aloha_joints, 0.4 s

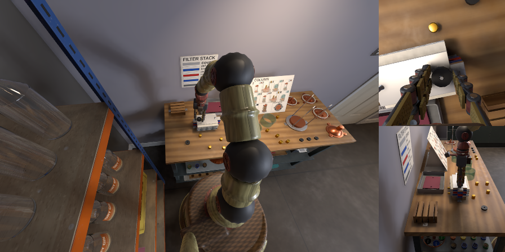R joints 11 21 31 90 0 39 -168, 595 -108 117, 0 0 -100, 40 92 0, 38. Torso joints 268. Base. Camera 45 166 927, 52 -19 -83, -34 -94 0
[0.191, 0.360, 0.542, 1.564, 0.002, 0.674, -2.927, 0.29, 0.268, 0.000, 0.000, 0.000]

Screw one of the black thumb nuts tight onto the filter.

[0.191, 0.360, 0.543, 1.563, 0.002, 0.673, -2.926, 0.17, 0.268, 0.000, 0.000, 0.000]
